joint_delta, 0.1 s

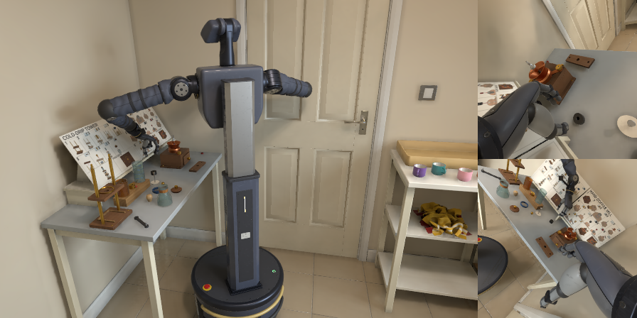R joints 61 60 -71 133 82 -58 -11, 360 -110 1047, 0 0 -100, 18 98 0, 96, tips 15 -12 123, 21 106 124, 4 106 125, -13 107 122, -28 104 102. L joints -2 79 -27 101 109 -41 -64, 396 386 894, 0 0 -100, -53 85 0, 47, tips 15 -16 124, 24 -78 126, 6 -78 125, -10 -40 66, -21 -39 59. Torso joints 805. Base. Camera -1469 414 1541, 89 -27 -36, -30 -95 -3

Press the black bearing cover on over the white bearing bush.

R500500500499500500499500i500500500 L532420461423473479436499t500500500i500500500m500500500r500500500l499500500 B500500500
